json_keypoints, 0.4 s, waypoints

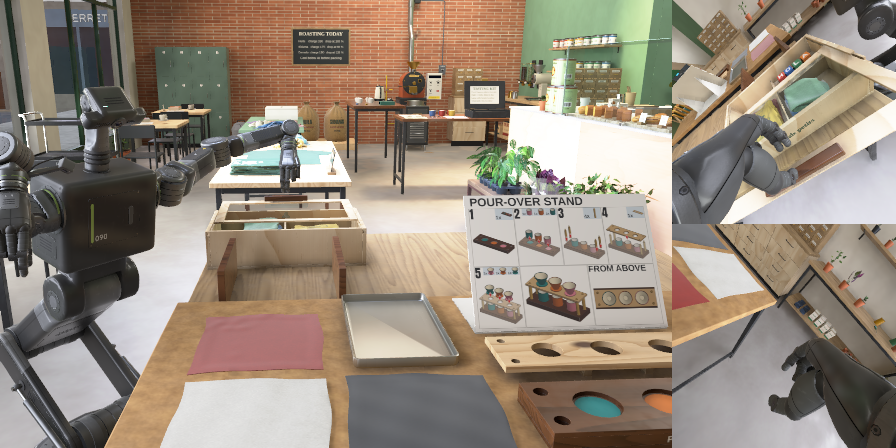R 398 -383 1033, 0 1 -100, 83 -55 0, 26, tips 16 18 124, 15 75 125, 6 44 74, -10 40 66, -22 39 60. L 101 720 965, 0 -1 -100, -64 77 -1, 34, tips 15 -22 124, 24 -71 126, 6 -71 125, -10 -40 66, -21 -39 59. Base. Camera 1472 -892 1391, -56 79 -26, 82 58 0
{"right": {"points": [397.4, -383.6, 1153.3, 378.6, -370.1, 1033.3, 416.9, -395.6, 1033.3], "thumb": [15.6, 18.4, 124.3], "index": [15.3, 75.4, 125.0], "middle": [6.3, 43.5, 73.7], "ring": [-9.8, 39.9, 66.1], "little": [-21.6, 38.8, 59.8]}, "left": {"points": [100.7, 721.3, 1085.3, 83.8, 741.0, 965.1, 118.5, 699.7, 965.5], "thumb": [14.8, -22.2, 124.4], "index": [23.5, -71.1, 125.6], "middle": [6.2, -71.2, 125.2], "ring": [-9.7, -40.3, 65.8], "little": [-21.2, -39.1, 59.4]}, "base": [0.0, 0.0, 0.000]}

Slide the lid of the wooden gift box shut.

{"right": {"points": [397.7, -384.1, 1153.1, 378.6, -370.3, 1033.2, 417.1, -396.0, 1033.0], "thumb": [15.7, 18.6, 124.3], "middle": [6.3, 43.8, 72.9], "little": [-21.4, 38.8, 59.9]}, "left": {"points": [94.1, 730.7, 1078.8, 76.8, 750.9, 958.8, 111.3, 709.8, 958.9], "thumb": [15.2, -22.4, 123.9], "index": [23.6, -71.1, 125.8], "middle": [6.2, -71.3, 125.5], "ring": [-9.7, -40.2, 66.3], "little": [-21.0, -39.1, 58.5]}}
